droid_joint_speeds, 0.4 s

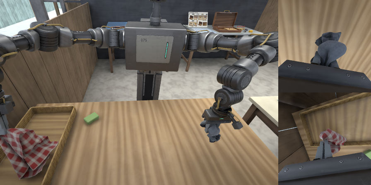R joints 109 42 -117 40 -76 19 -8, 662 -570 244, 27 -1 -96, -95 -15 -26, 3. L joints 108 33 -117 100 -71 12 -18, 538 270 147, 0 0 -100, 12 -99 0, 20. Torso joints 728. Base. Camera 966 -69 683, -79 -1 -61, -4 100 3

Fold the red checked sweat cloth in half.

[-0.01, -0.01, -0.01, -0.04, 0.01, 0.02, 0.00, 0.95, 0.00, 0.00, 0.00, 0.00, 0.00, 0.00, 0.00, 0.90, 0.000, 0.000, 0.000, 0.000]
